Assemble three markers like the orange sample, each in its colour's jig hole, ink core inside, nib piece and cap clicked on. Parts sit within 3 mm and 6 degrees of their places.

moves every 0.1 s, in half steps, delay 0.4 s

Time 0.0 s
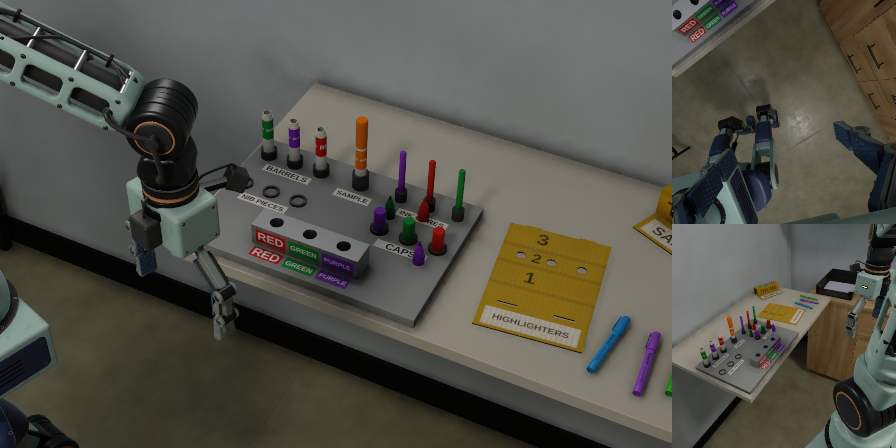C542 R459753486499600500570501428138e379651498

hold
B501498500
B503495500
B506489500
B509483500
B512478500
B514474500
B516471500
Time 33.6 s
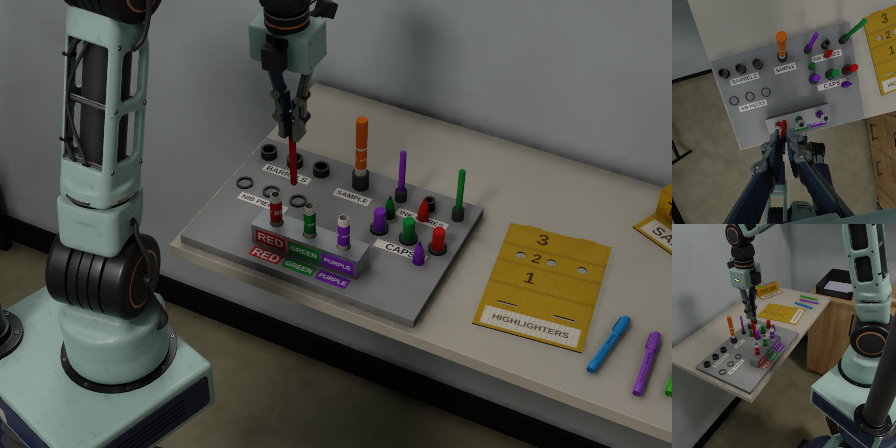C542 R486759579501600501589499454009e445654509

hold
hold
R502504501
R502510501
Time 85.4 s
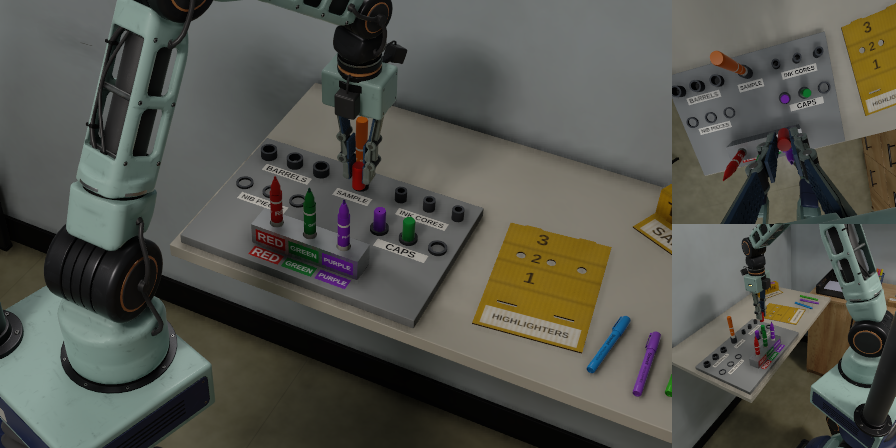C542 R510772576501600501589500454019e455658520

R442508507
R470514505
R490512500
hold
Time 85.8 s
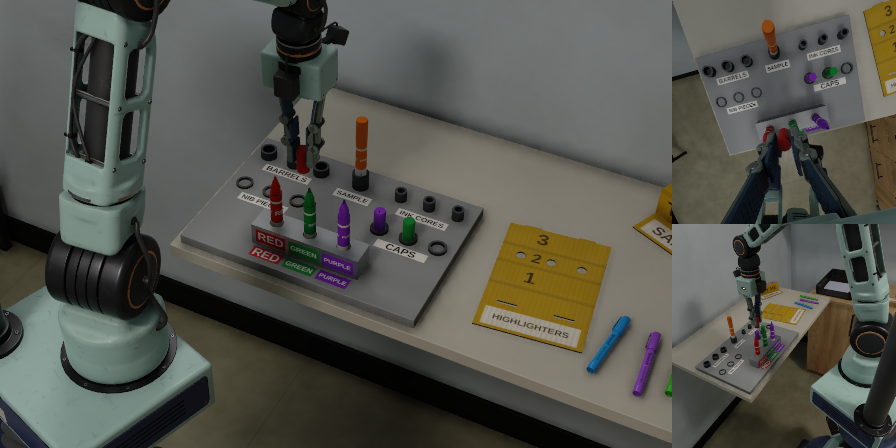C542 R489768578501600500589499454019e447654512

R500500500
hold
hold
hold
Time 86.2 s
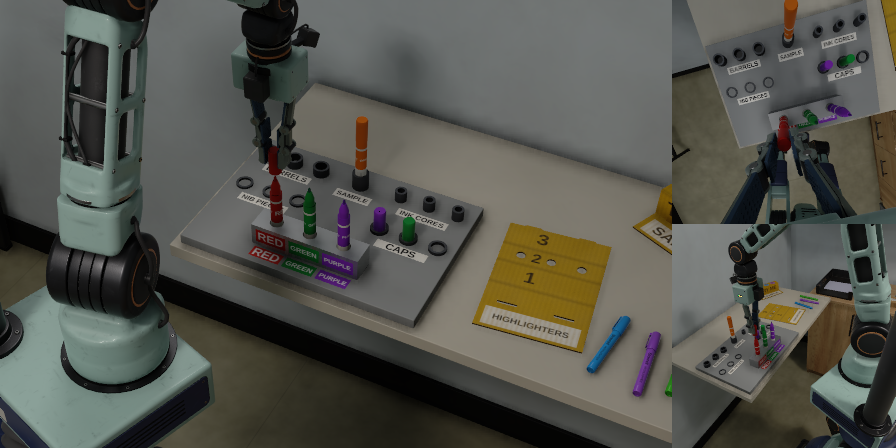C542 R483770578500600500589500454019e446654512

R500506500
R500514500
R500524500
R500530500
R500532500
R500530500
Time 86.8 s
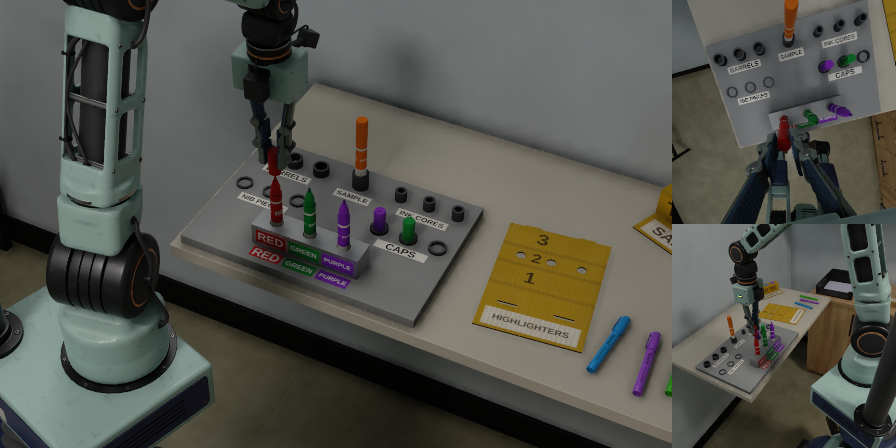C542 R483770578500600500589500454019e446655513

R500522500
R500516500
R500514500
R500514500
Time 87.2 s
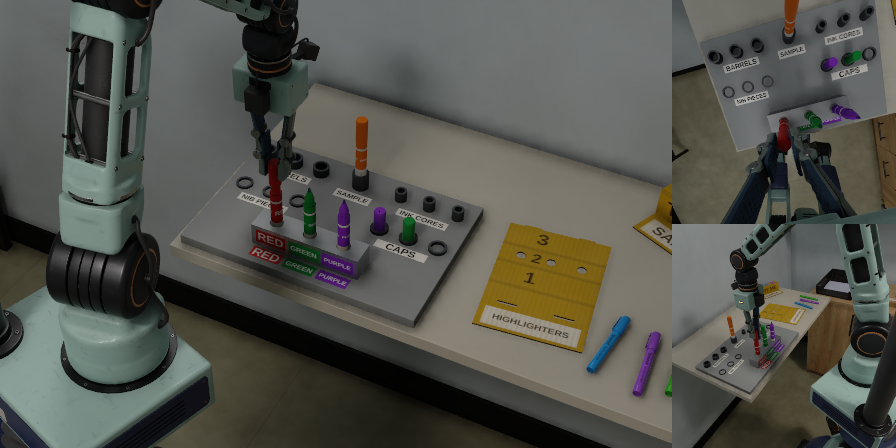C542 R483777578500600500589500454019e447656517

R500518500
R500524498
hold
hold
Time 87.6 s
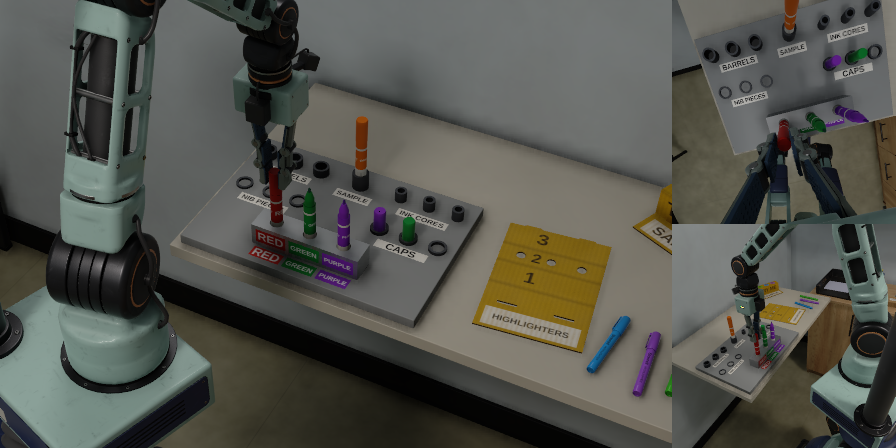C542 R483780578500600500589500454019e448656518

R498510499
R498498499
R500490498
R500484498
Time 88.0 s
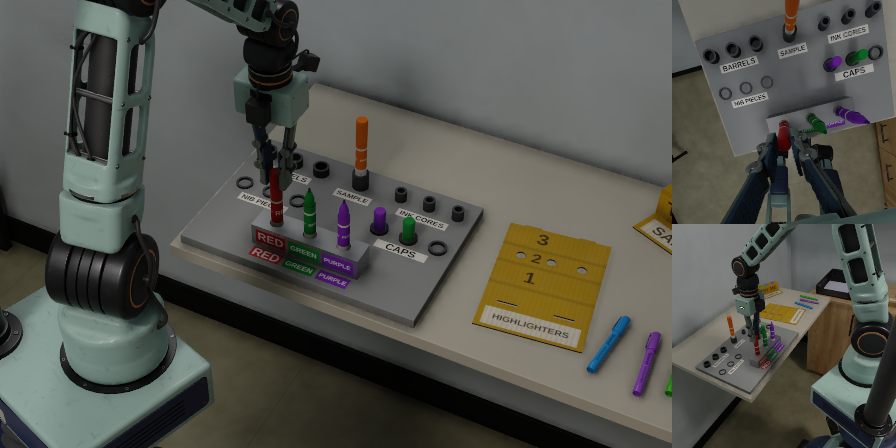C542 R483780579500600501589500455019e448656518

hold
hold
hold
R500506500
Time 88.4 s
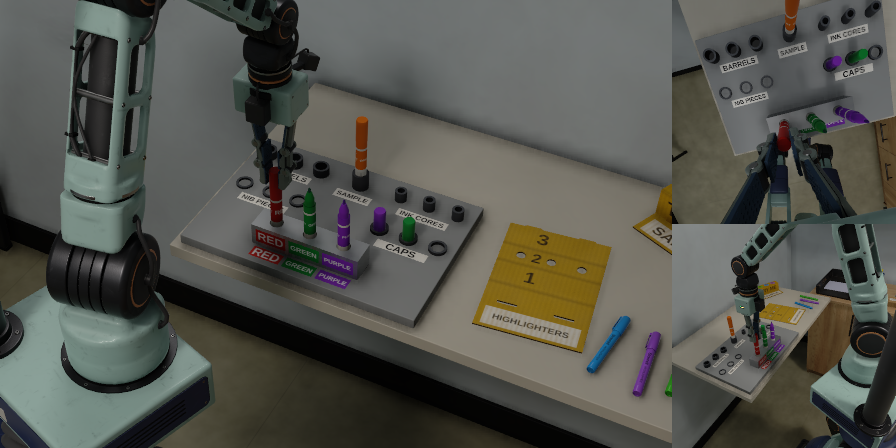C542 R483779578500600500589500454019e448656517

R500512500
R500510500
R500504498500500500513
R500502498
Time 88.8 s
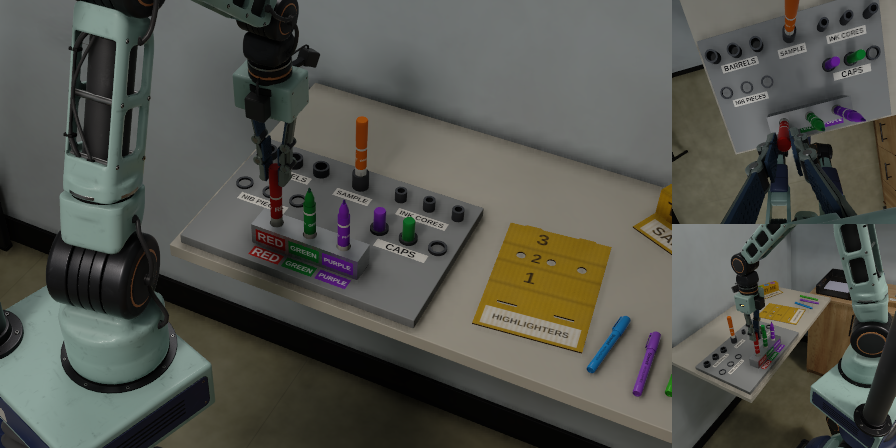C542 R483778578500600500589500454019e448656517

hold
hold
R500498500
R500488500
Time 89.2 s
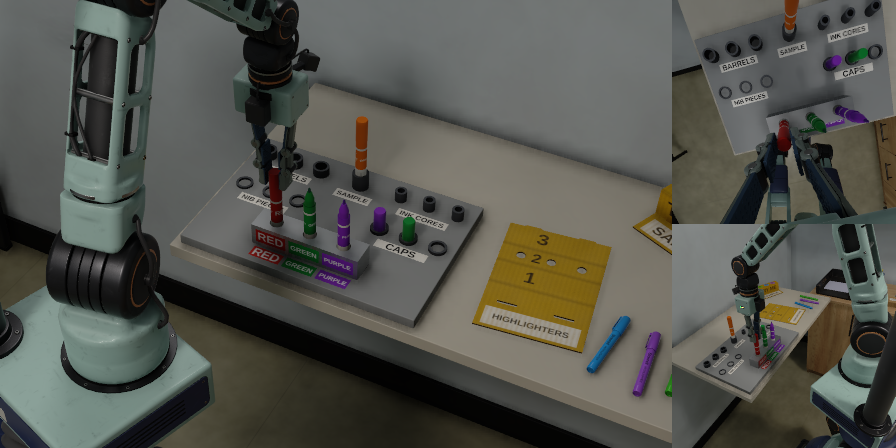C542 R483780578500600500589500454031e448656517

R500474500
R500454500
R504440501
R523450501
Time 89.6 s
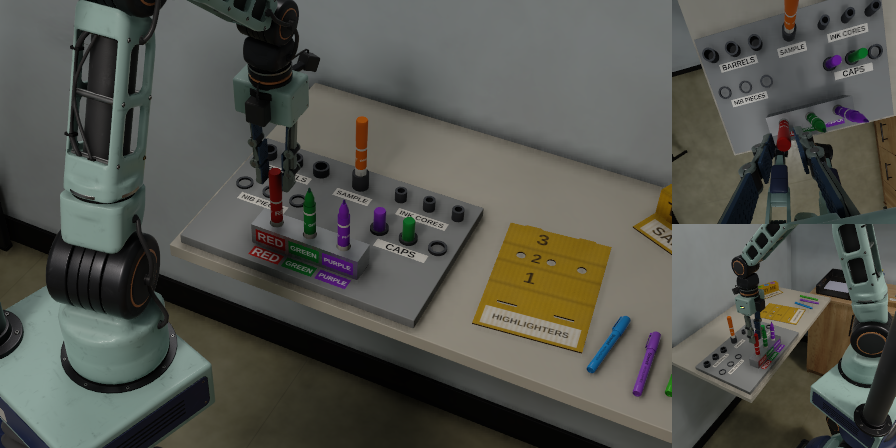C542 R483779578500600500589500454032e448656517

R543474498
R567504499
R586524500e531520546
R593540501
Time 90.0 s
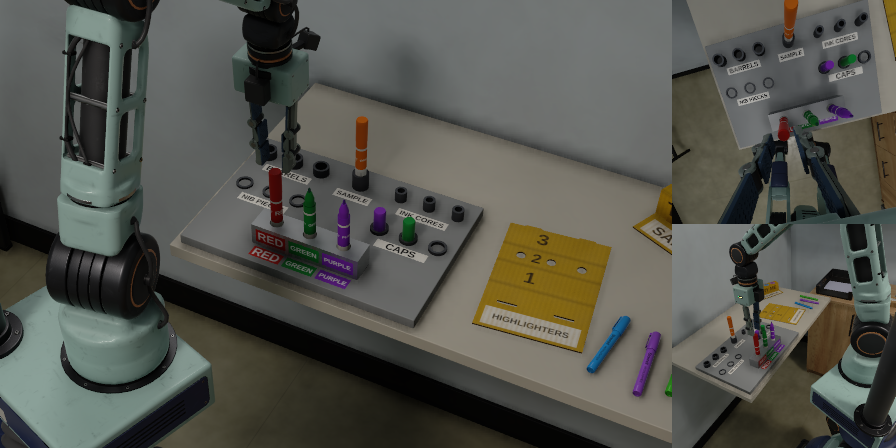C542 R485768578500600501589500454032e446654512

R590548499
R590554497
R588558500
R586560500
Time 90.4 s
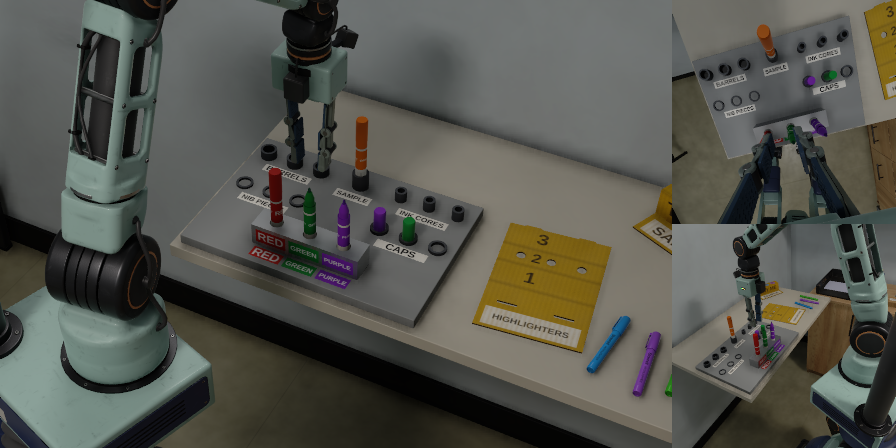C542 R502772579499600500589501454032e453658520

R582560499
R576558499
R566552499
R545538500
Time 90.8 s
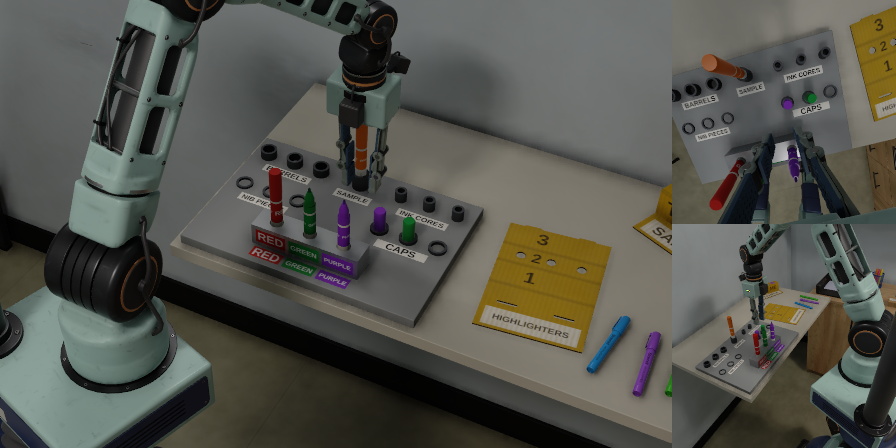C542 R521784579499600500589501454032e465667530

R527526500
R511512502
hold
hold
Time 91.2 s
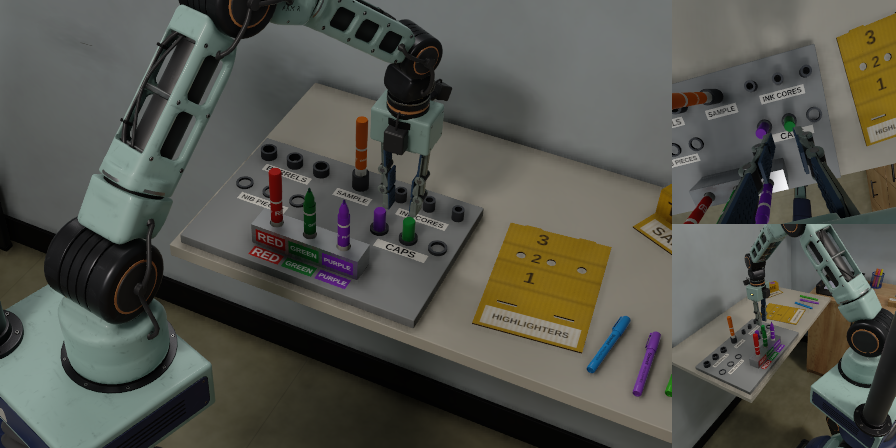C542 R535796579499600500589501454032e476676536

hold
R498506500
R498514500
R500524500
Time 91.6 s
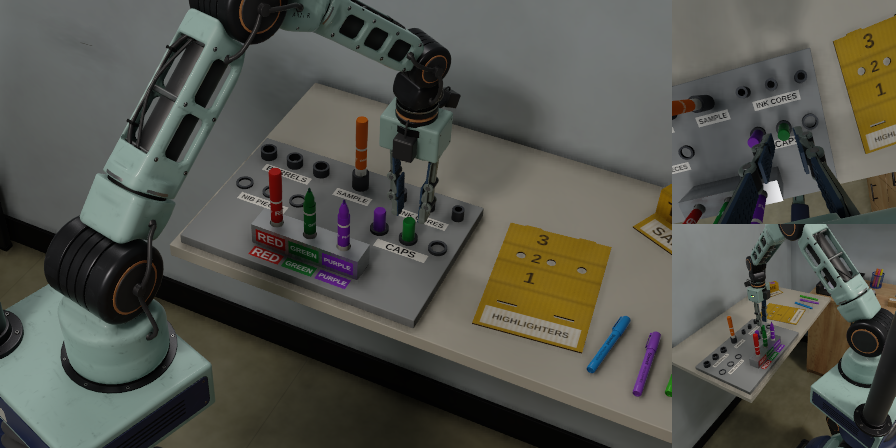C542 R536797579500600501589500454032e477677537

R500530500
R500532500
R500526500
R500518500
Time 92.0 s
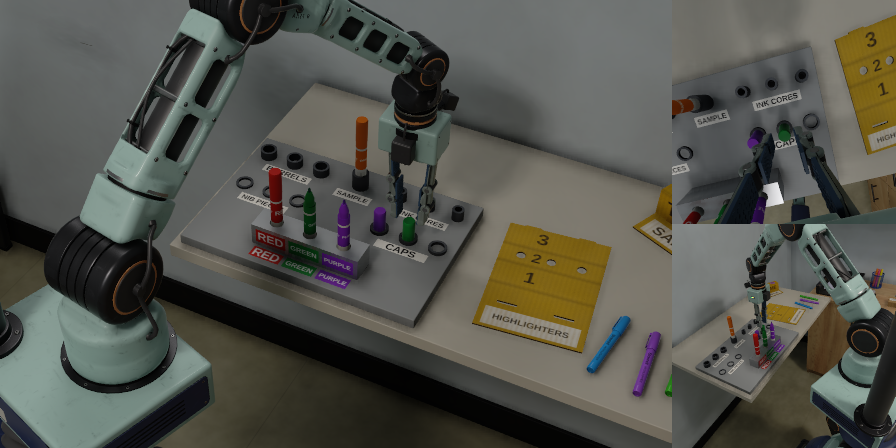C542 R536800579500600501589500454032e478678537

R500510500
R500504500
hold
R500500500500500500476
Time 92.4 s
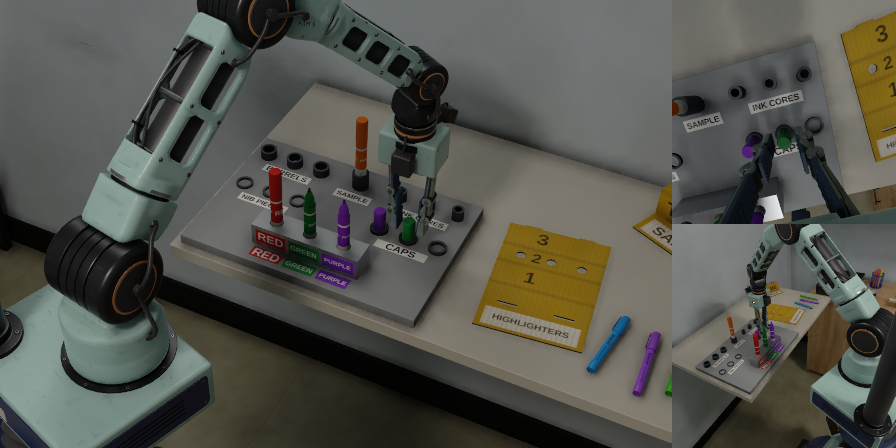C542 R536806579500600500589500454032e480681539

hold
hold
hold
hold
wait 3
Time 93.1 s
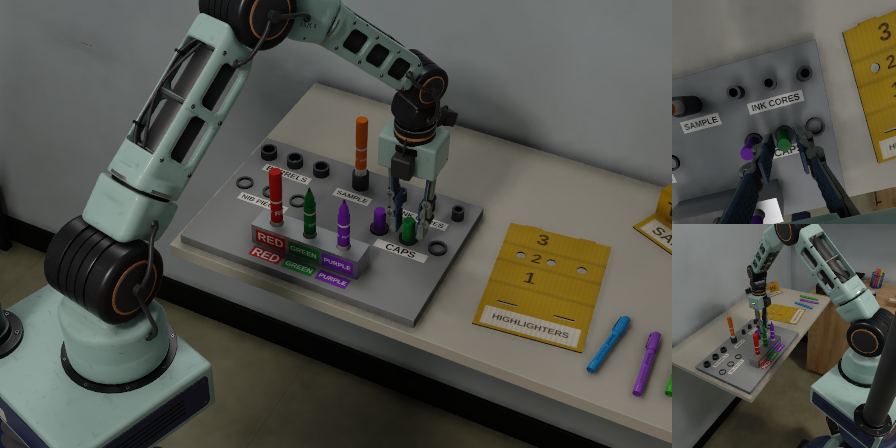C542 R536806579500600500589500454032e480681539

hold
hold
R500498500
R500486500
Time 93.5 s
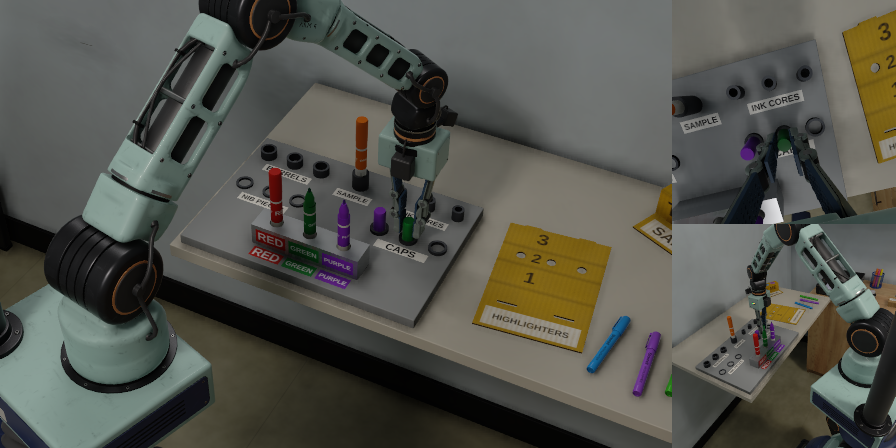C542 R536806579500600500589500454019e480681539

R498468499
R491440498
R483418496
R463406492
R444410490
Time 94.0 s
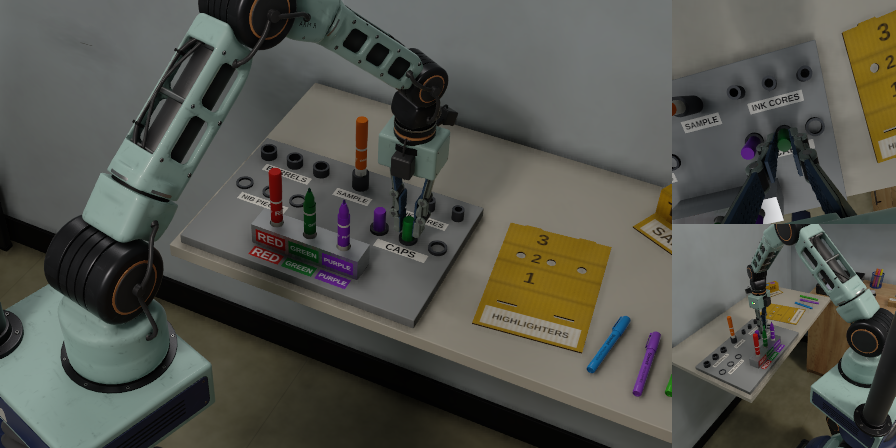C542 R536804579500600501589500454019e479679538

R429418488
R419426486
R410436484
R406448483
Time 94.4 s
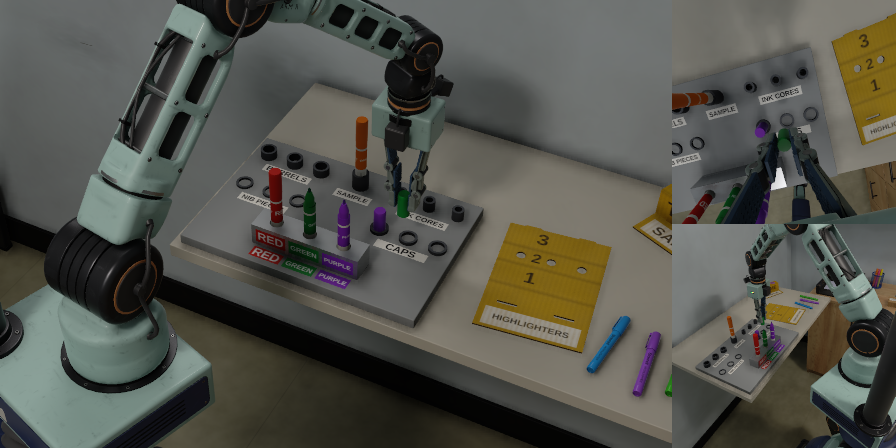C542 R530786578500600501589500454019e469668530

R408466485
R413482488
R440502491
R470516495
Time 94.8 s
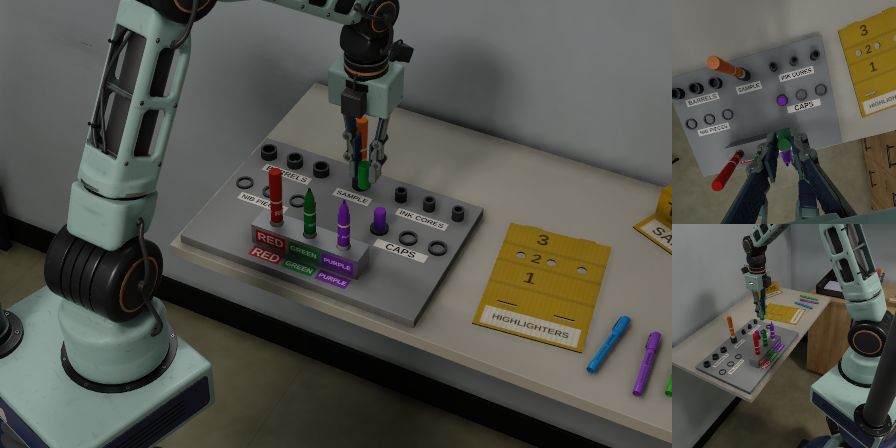C542 R513771574501600501589500454019e455658518

R489514498
hold
R500500500
hold
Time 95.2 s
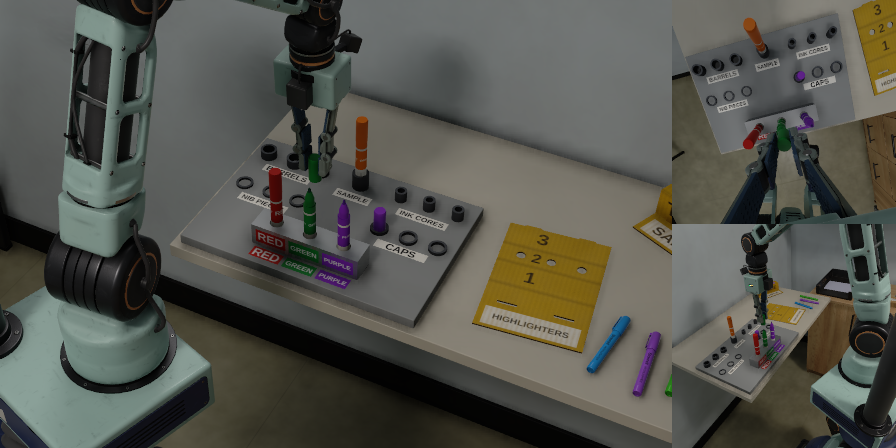C542 R497768571501600500589500454019e449655512

hold
hold
R500506500
R500514502
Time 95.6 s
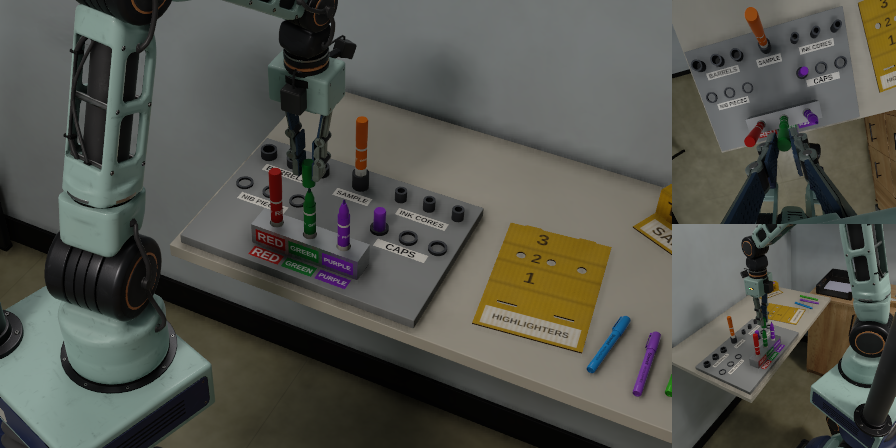C542 R496770571500600500589500454019e449655512

R500524502
R500530500
R500532500
R500530500
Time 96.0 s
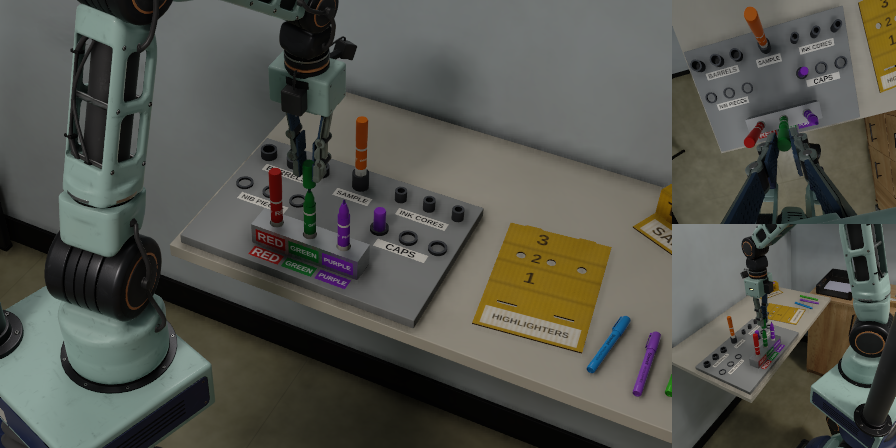C542 R497771571500600500589500454019e450655513

R500524500
R500516500
R500512500
R500514500
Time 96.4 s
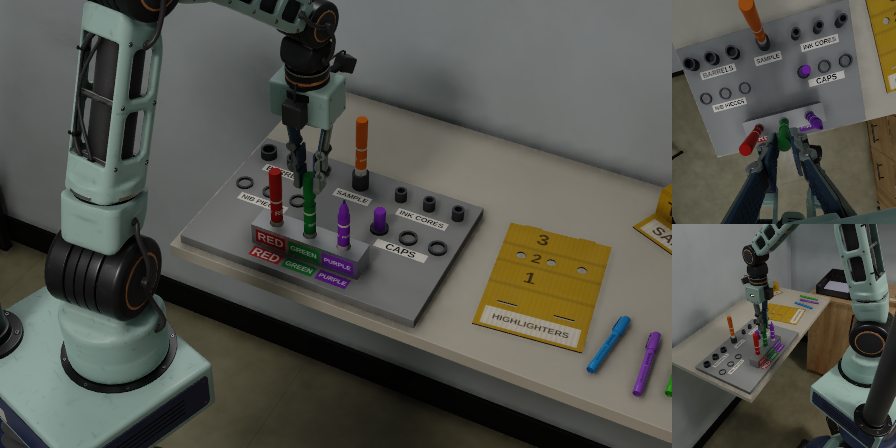C542 R497778572500600500589500454019e451656516

R500518500
R500524500
hold
hold
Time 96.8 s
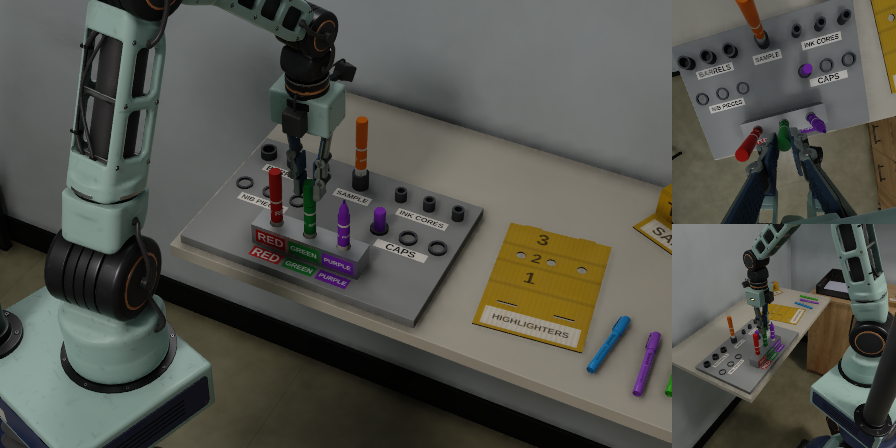C542 R497780572500600501589500454019e452657517

R499510496
R499498496
R500490498
R500486498
